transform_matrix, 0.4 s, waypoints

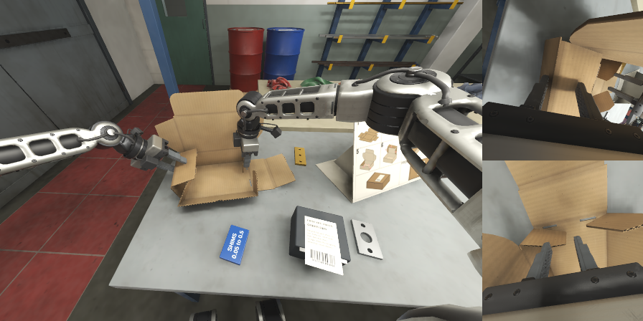R 533 -85 79, 9 4 -100, -100 -1 -9, 38. L 532 150 86, 21 -59 -78, -1 -80 61, 46. Base. Head -8 44. Camera 119 -11 475, 72 -10 -69, -14 -99 0
right matrix: 0.010 -0.996 0.092 0.533 -0.999 -0.007 0.036 -0.085 -0.035 -0.092 -0.995 0.079; gripper: 0.038
left matrix: 0.977 -0.011 0.214 0.532 0.121 -0.796 -0.593 0.150 0.177 0.605 -0.776 0.086; gripper: 0.046
base: 0.000 0.000 0.000
head: -0.139 0.767

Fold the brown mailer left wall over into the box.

right matrix: 0.011 -0.997 0.077 0.533 -0.999 -0.008 0.032 -0.086 -0.032 -0.077 -0.997 0.072
left matrix: 0.949 -0.016 0.316 0.538 0.095 -0.939 -0.331 0.147 0.302 0.344 -0.889 0.046; gripper: 0.041
head: -0.140 0.765
